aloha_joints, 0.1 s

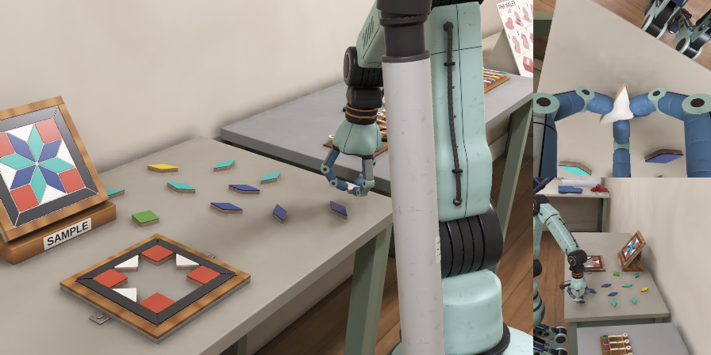R joints 41 -7 130 11 48 -135, 237 -201 37, 1 -1 -100, 5 100 -1, 18, tips 0 -18 132, 14 9 133, -15 8 133. Torso joints 123. Base. Camera -327 895 597, 53 -75 -40, -80 -59 5
[0.715, -0.126, 2.265, 0.184, 0.839, -2.349, 0.13, 0.000, -0.018, 0.132, 0.014, 0.009, 0.133, -0.015, 0.008, 0.133, 0.123, 0.000, 0.000, 0.000]

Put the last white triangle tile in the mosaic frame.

[0.545, -0.205, 2.314, 0.148, 0.852, -1.961, 0.02, 0.000, -0.014, 0.130, 0.008, 0.005, 0.128, -0.009, 0.005, 0.128, 0.123, 0.000, 0.000, 0.000]
